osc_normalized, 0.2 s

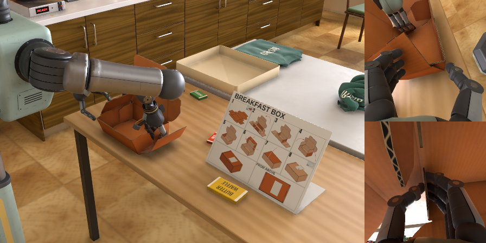R 563 -108 43, 30 5 -95, 2 100 6, 0, tips 0 -7 144, 23 7 146, 0 7 146, -23 7 147. L 455 148 107, 25 -79 -57, -78 18 -60, 84, tips 0 51 145, 23 -52 146, 0 -50 147, -23 -49 147. Base. Camera -434 -1274 1011, 60 62 -51, 72 -70 0

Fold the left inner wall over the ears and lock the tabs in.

[0.000, 0.000, 0.000, 0.000, 0.000, 0.000, 1.00, 0.000, 0.000, 0.000, 0.000, 0.000, 0.000, 0.000, 0.000, 0.000, 0.000, 0.000, 0.000, 0.041, -0.063, 0.006, 0.001, 0.038, 0.291, -0.33, 0.000, 0.000, 0.000, 0.000, 0.008, 0.006, 0.000, 0.000, 0.000, 0.000, 0.000, 0.000, 0.000, 0.000, 0.000]
